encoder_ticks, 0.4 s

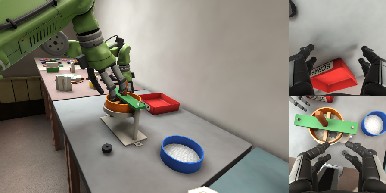R joints -30 -56 63 117 132 122 -117, 347 -74 196, 40 12 -91, 22 -97 -3, 38, tips 19 -27 146, 18 27 147, -18 27 147, -18 -27 147. L joints 5 -3 58 39 154 97 22, 587 222 44, 21 -5 -98, 55 83 7, 118, tips 18 68 147, 18 -67 147, -18 -67 147, -18 67 147. Torso joints 810. Base. Camera 161 -502 355, 56 75 -34, 82 -56 11
1712,1406,2760,3376,3554,3440,717,38,19,-27,146,18,27,147,-18,27,147,-18,-27,147,2102,2011,2705,2487,3804,3156,2293,118,18,68,147,18,-67,147,-18,-67,147,-18,67,147,810,0,0,2048

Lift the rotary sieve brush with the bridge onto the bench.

1626,1531,2663,3349,3580,3251,835,38,19,-27,146,18,27,147,-18,27,147,-18,-27,147,2146,1940,2765,2534,3874,3084,1659,126,18,75,147,18,-74,146,-18,-74,146,-18,74,146,810,0,0,2048
